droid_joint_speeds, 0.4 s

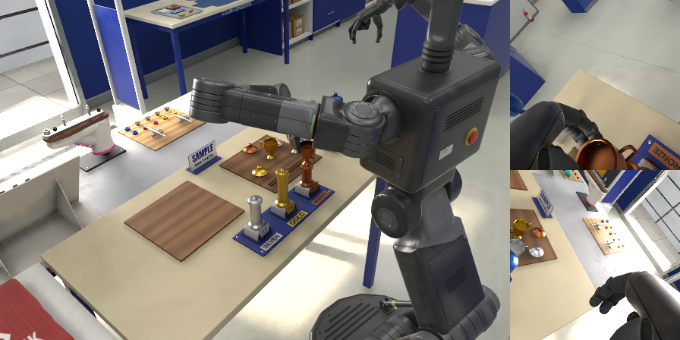R joints 74 57 -38 74 90 -92 -32, 519 -396 377, 1 0 -100, 71 71 0, 69, tips 15 5 124, 23 89 126, 7 88 126, -10 40 66, -21 39 60. L joints 103 41 -119 117 115 -36 -42, 336 62 188, 0 0 -100, 14 99 0, 46, tips 16 -15 124, 24 -77 125, 6 -77 125, -10 -41 57, -22 -41 52. Torso joints 390. Base. Camera -517 865 926, 67 -47 -58, -60 -80 -6

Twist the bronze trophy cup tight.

[0.00, 0.00, 0.00, 0.00, 0.00, 0.00, 0.00, 0.28, 0.000, 0.000, 0.000, 0.000, 0.000, 0.000, 0.000, 0.000, 0.000, 0.000, 0.000, 0.000, 0.000, 0.000, 0.000, -0.32, -0.47, 0.42, -0.72, 0.53, -1.38, -1.89, 0.67, -0.004, 0.000, -0.002, 0.000, 0.000, 0.000, 0.000, 0.000, 0.000, 0.001, -0.003, -0.003, -0.001, -0.002, -0.004, -0.001, 0.000, 0.000, 0.000]
